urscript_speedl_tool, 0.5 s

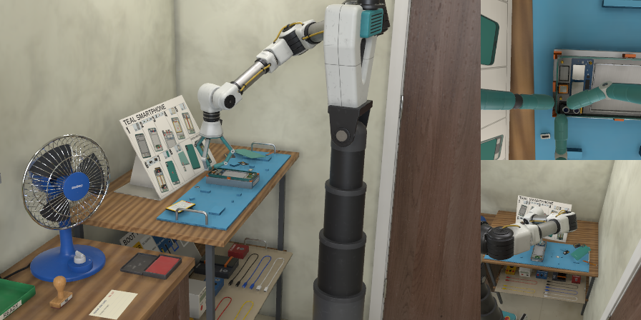R -101 772 2127, -1 100 3, 68 3 -73, 16, tips 0 -15 167, 12 7 167, -12 7 167. Base. Camera 809, 0 32 95, 100 -1 0

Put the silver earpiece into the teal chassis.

speedl(in_tool([-0.061, 0.026, -0.002, 0.05, 0.03, 2.07]), a=5)
rq_move(231)
set_thumb([0.000, 0.000, 0.000])
set_index([0.000, 0.000, 0.000])
set_middle([0.000, 0.000, 0.000])
set_base([0.000, 0.000, 0.000])
